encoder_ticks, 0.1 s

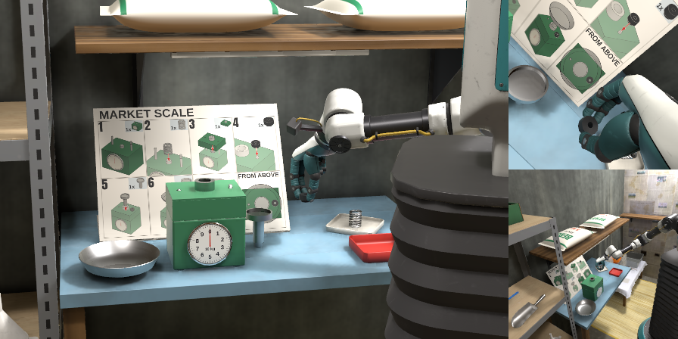R joints -10 48 91 17 -57 60, 390 -556 111, 0 1 -100, 67 -74 0, 18, tips 15 30 124, 25 63 126, 6 63 125, -10 42 56, -22 42 51. Torso joints 433. Base. Camera 62 1148 620, 24 -94 -26, -97 -25 1
1935,2591,3078,2237,1394,2731,18,15,30,124,25,63,126,6,63,125,-10,42,56,-22,42,51,433,0,0,2048

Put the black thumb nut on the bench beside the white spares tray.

1950,2533,2973,2186,1466,2729,3,17,53,115,22,50,121,6,50,120,-10,42,56,-21,42,51,433,0,0,2048
